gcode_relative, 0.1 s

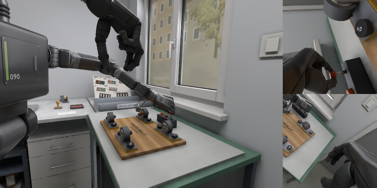R 416 -158 347, 0 0 -100, 82 58 0, 37, tips 15 21 124, 24 72 125, 6 73 125, -10 40 66, -22 39 59. L 646 329 101, 53 58 -62, -74 68 0, 4, tips 15 -33 124, 16 -60 125, 7 -44 63, -10 -42 57, -22 -41 51. Base. Camera 467 -503 335, 1 99 -15, 100 0 2

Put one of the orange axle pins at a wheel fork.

T1 G91 G1 X0.0 Y0.0 Z0.0 A0.0 B0.0 C0.0 S36.7
T2 G91 G1 X-4.3 Y-1.4 Z8.0 A0.0 B0.0 C0.0 S0.0
